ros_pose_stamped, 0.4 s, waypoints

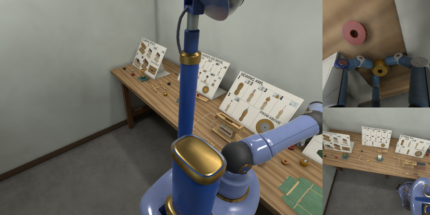R 678 -43 799, 0 -1 -100, 86 51 -1, 34, tips 0 -16 131, 26 14 132, -25 13 132. Base. Camera -415 -207 1659, 46 65 -60, 80 -59 -3
pose: {position: {x: 0.6785, y: -0.0425, z: 0.7993}, orientation: {x: 0.497, y: 0.868, z: -0.007, w: 0.002}}
gripper: {position: 0.0337}
thumb: {thumb_x: 0.0000, thumb_y: -0.0164, thumb_z: 0.1307}
index: {index_x: 0.0261, index_y: 0.0139, index_z: 0.1318}
middle: {middle_x: -0.0253, middle_y: 0.0131, middle_z: 0.1317}
base: {forward: 0.0000, left: 0.0000, turn_left: 0.000}

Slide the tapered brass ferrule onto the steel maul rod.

pose: {position: {x: 0.6768, y: -0.0429, z: 0.8257}, orientation: {x: 0.490, y: 0.872, z: -0.011, w: 0.004}}
gripper: {position: 0.0178}
thumb: {thumb_x: 0.0000, thumb_y: -0.0155, thumb_z: 0.1305}
index: {index_x: 0.0201, index_y: 0.0120, index_z: 0.1297}
middle: {middle_x: -0.0203, middle_y: 0.0111, middle_z: 0.1298}
base: {forward: 0.0000, left: -0.0002, turn_left: 0.000}
